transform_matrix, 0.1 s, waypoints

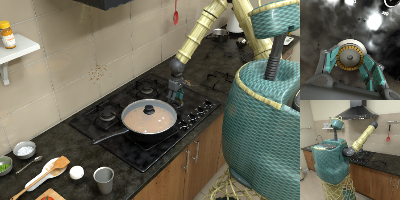R 589 -120 28, 0 0 -100, 1 100 0, 69. Base. Camera -261 1117 1098, 53 -62 -58, -77 -64 -1
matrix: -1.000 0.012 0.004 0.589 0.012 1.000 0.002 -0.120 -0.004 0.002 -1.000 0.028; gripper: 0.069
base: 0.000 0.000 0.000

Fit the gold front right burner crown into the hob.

matrix: -1.000 0.003 0.005 0.589 0.003 1.000 0.001 -0.120 -0.005 0.001 -1.000 0.027; gripper: 0.084
